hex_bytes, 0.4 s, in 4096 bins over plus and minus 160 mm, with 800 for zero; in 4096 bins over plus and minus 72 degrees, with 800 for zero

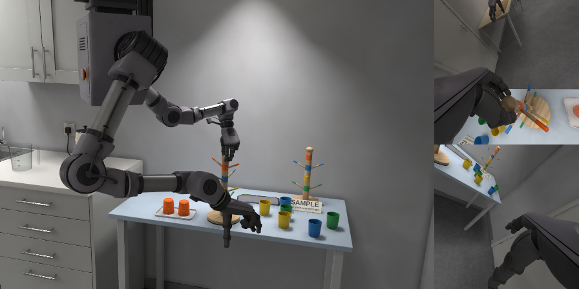R 90 523 1076, 23 97 -7, 77 -13 62, 96, tips 15 -12 123, 26 105 124, 5 106 125, -11 40 66, -27 37 59. L 52 455 1759, -8 98 19, -34 -21 92, 34, tips 14 -21 124, 23 -70 125, 5 -71 125, -12 -43 56, -28 -40 51. Base. Camera 1568, 1 22 98, 100 -3 0

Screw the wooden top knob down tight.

8008008008008008000008008008008008008008008008008008008008008008007EB7F97FE80792E28C9357F78428028027C77FF8007C8804800800800800800800800800800
